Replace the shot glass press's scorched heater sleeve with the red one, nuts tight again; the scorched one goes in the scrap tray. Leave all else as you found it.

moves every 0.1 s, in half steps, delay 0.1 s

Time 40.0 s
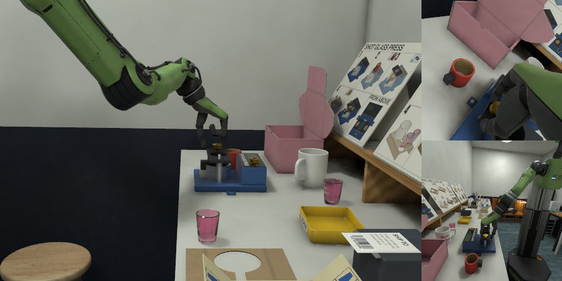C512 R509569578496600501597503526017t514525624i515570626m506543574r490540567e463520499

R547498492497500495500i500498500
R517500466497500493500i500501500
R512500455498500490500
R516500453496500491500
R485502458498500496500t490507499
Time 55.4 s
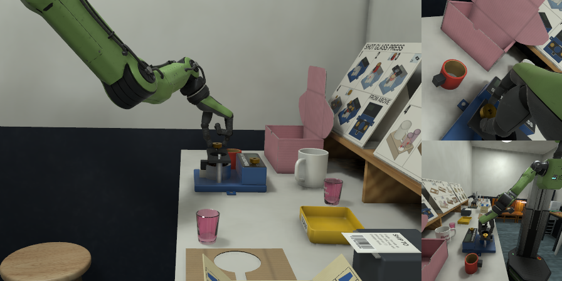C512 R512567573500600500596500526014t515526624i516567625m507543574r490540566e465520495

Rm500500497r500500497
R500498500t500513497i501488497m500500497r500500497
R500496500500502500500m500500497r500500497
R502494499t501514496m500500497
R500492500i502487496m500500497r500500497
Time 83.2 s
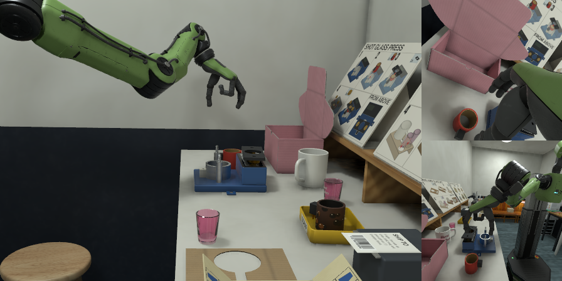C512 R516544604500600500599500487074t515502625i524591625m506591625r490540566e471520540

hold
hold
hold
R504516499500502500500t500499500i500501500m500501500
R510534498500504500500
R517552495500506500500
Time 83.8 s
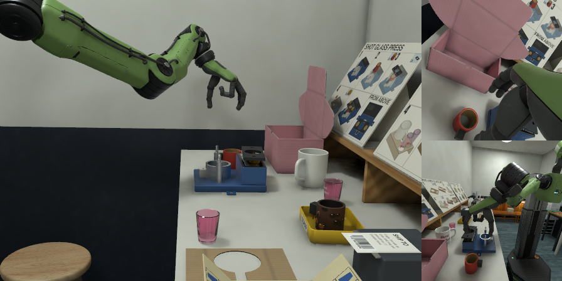C512 R517546604500600500599500486074t515502625i524592625m506592625r490540566e471520540

R521566494500506500500
R523576494500504500500
R523578494500504500500
R519574494502500500500
R513568496
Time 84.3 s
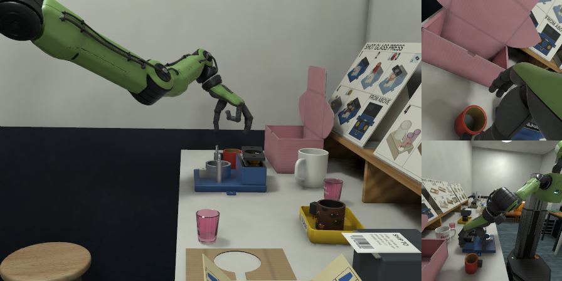C512 R523565603499600499598500481075t515502625i524592625m506592625r490540566e469524539

R508560497502496500500
R504548499502494500500
R500536500500494500500
R498526498500496500500
R498514500
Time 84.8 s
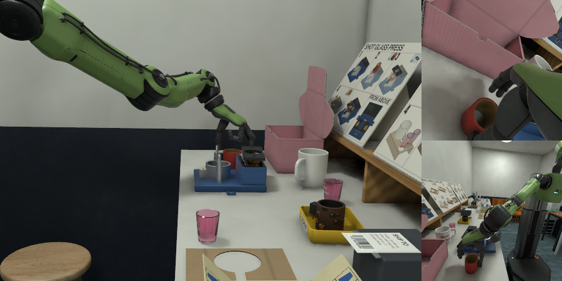C512 R524578602499600500599500485075t515502625i524592625m506592625r490540566e467527538

R500504500
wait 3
Rt500504500i500496500m500496500
Rt500511500i500488500m500488500
Rt500511500i500488500
Rt500511500i500489500m500489500
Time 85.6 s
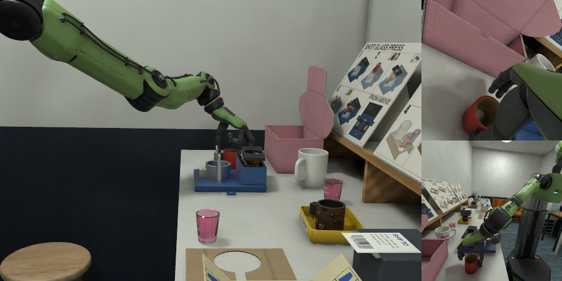C512 R524579602500600500599500486068t515504625i524588625m506588626r490540566e467528538

Rt500503500i500495500m500501500
Rt500499500i500499500m500499500
Rt500507500i499497500m500496499r500500499
Rt501516498i499493499m500491498r500500497
R500496500t501523497i499490499m500489498
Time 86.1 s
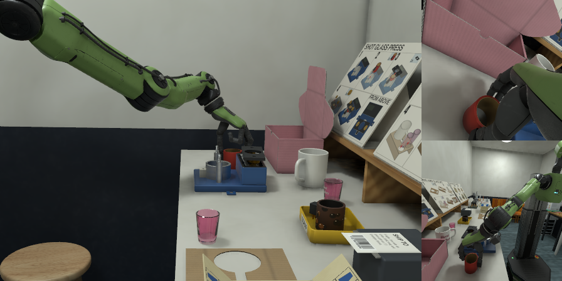C512 R524579602500600500599500486052t515512625i524579626m506580625r490540565e467528538

R500480500500502498500t501521497m500490498r500500497
R500458500500504498500t501523496i499487498m500487497r500500497
R500432500500506498500
R498414500500506500500r500500497
R498406500500506500500i499488498m500488497r500501497
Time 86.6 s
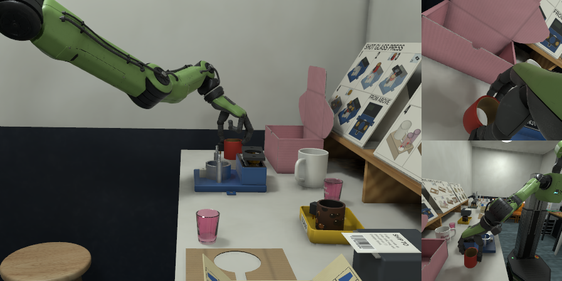C512 R524569602501600500598499483051t515513625i524578625m506579625r490540561e469526538

R500408500
R500422498r500501497
R500440498
R500468500
R500490500r500501499
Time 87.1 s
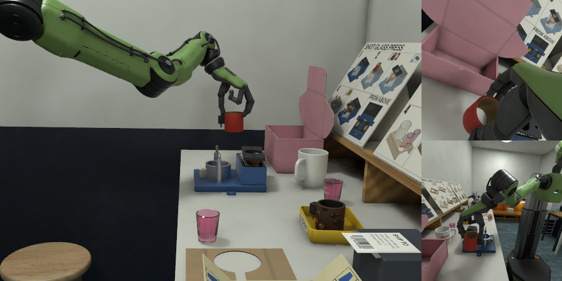C512 R524549602501600500598500481051t515513625i524578625m506579625r490542557e472519539

hold
hold
R500494500
R500482500e500484500
R498466500e500466500
R498452500e500454500
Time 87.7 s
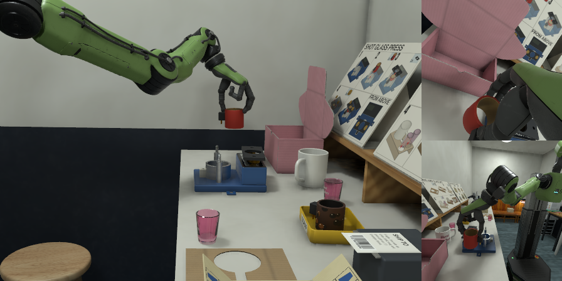C512 R524546602500600500598500481051t515513625i524578625m506579625r490542556e472517540

R498446500e500452502
R500444500e502452502
R500450500e500454500
R500456500e500456500
R500466500e498460500
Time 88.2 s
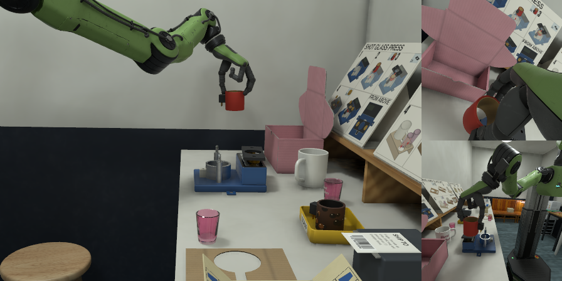C512 R524532602500600500598500481051t515513625i524578625m506579625r490542556e472504540

R498480500e498474500
hold
hold
hold
hold
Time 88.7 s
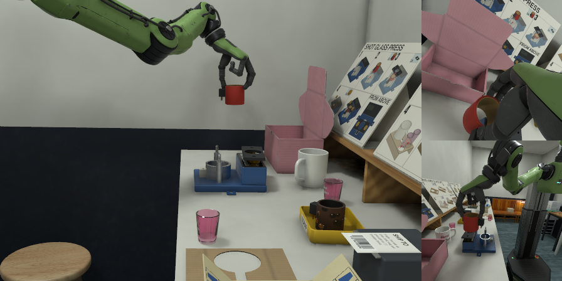C512 R524529602500600500598500481051t515513625i524578625m506579625r490542556e472499539

R498498500
R484504501
R466512502498498498500
R446522504498496498500
R430530505498494498500
R417536503498488498500t503523496r500501500
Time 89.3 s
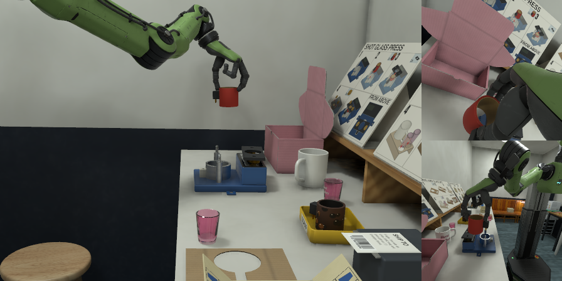C512 R516532603501600499598498483051t515513625i524578625m506579625r490542556e470505537

R411540504498484500500
R409540504500480500500
R411540504500474502500
R415538503500472502500
R422534506501472504500
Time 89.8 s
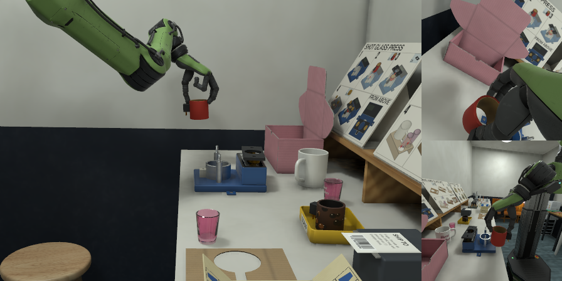C512 R493543603502600499600498502051t517513625i524578625m506579625r490543556e464518531

R438526505501476504500
R456520504501482504500
R476510504t500523496m500489498
hold
hold
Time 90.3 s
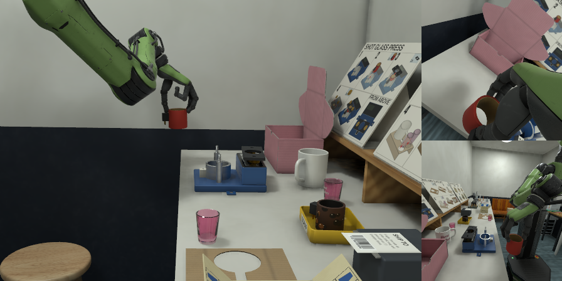C512 R481549604500600500599500517051t517513625i524578625m506579625r490543556e460523528

R498500500
hold
hold
B500500496
B500500483
B500500465
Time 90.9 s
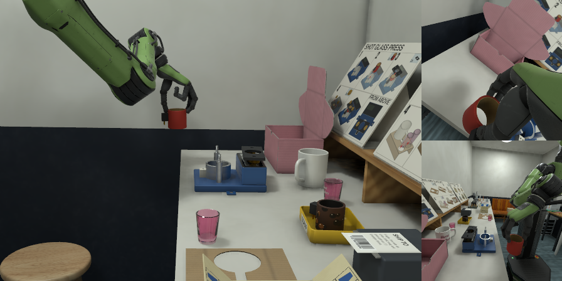C512 R481549603500600500599500516051t516513625i524578625m506579626r490543556e461523527

R504498497 B500500449
B500500439
B500500435
B500500438
B500500447
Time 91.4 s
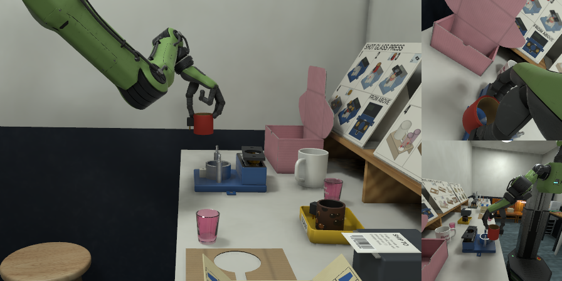C512 R504549581500600500600500498051t516513625i524578625m506579626r490543556e470523511

B500500460
B500500478
hold
R496498502
hold
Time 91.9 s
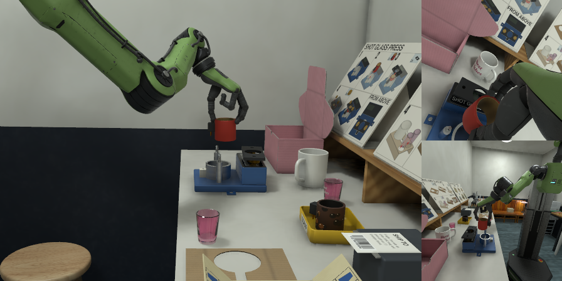C512 R517549564500600500599500486051t516513625i524578625m506579626r490543556e474523498

hold
hold
R491506491498506501500
R482516483499510503500
R479534482499506503500
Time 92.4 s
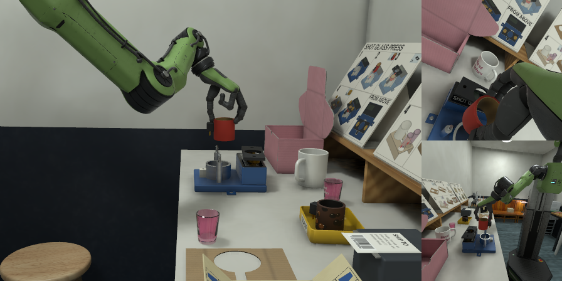C512 R515549563499600500599501484051t516513625i524578625m506579626r490543556e474524498

R485548485498500501500
R493550490498494501500
R496544497500490500500
R498534501500492500500
R498524501500494500500
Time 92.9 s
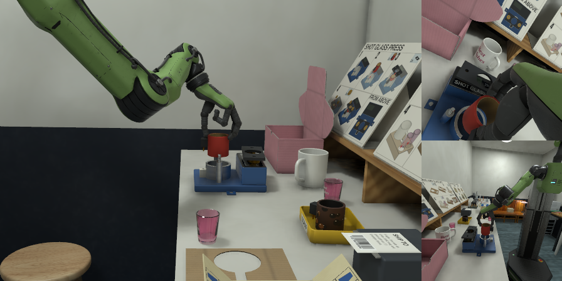C512 R513561560498600499599502487051t516513625i524578625m506579626r490543556e471528493

R499512503500496500500
hold
hold
hold
R500502500
R500504500500498500500
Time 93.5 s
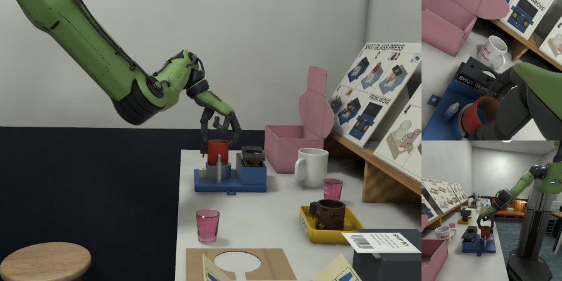C512 R513563561498600499599502489051t516513625i524578625m506579626r490543556e471528492

R500506500500496500500
R500508500
R500508500500498500500
R498506501500498500500
hold
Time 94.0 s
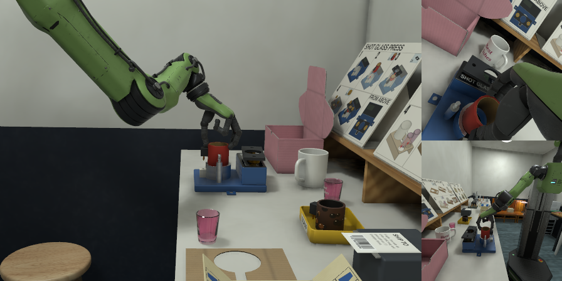C512 R513566561498600499600502491051t516513625i524578625m506579626r490543556e470528492

hold
R500500500
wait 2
R498502501500496500500
R498506501499492498500
R497508499499492498500
R498506501499492498500
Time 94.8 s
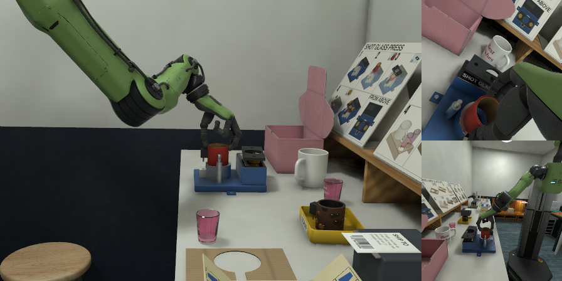C512 R513567561498600498600502495051t516513625i524578625m506579626r490543556e470529491

R498508501499492498500
R498510501499492498500
R498512501500494500500
R498512501500496500500
R498512501
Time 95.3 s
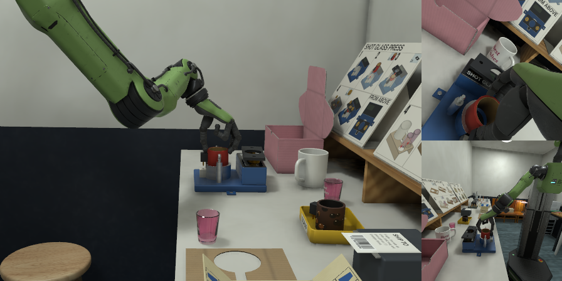C512 R513570561499600498600501502051t516513625i524578625m506579626r490543556e469530489

R500510500
R500510500500500500500
R500508500
R500504500500500500500
hold
